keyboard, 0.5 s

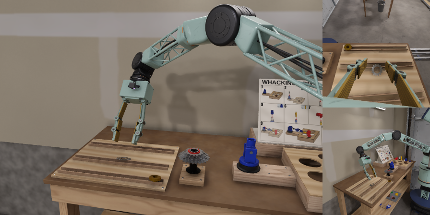R -143 411 996, -20 82 -53, -93 1 36, 74. Base. Camera 519, 0 27 96, 100 -1 0

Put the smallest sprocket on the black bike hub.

> a8 f39 w3 k1 q8
